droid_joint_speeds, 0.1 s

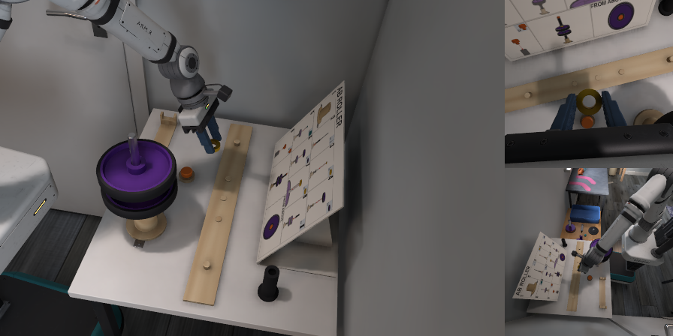R joints -48 33 107 -32 30 -103, 483 381 180, 36 -1 -93, -4 -100 -1, 36. Torso joints 479. Camera 729 -376 952, -13 67 -73, 96 26 7

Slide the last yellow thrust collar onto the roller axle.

[0.03, -0.57, 0.27, 0.23, 0.25, -0.30, 1.00, 0.000]
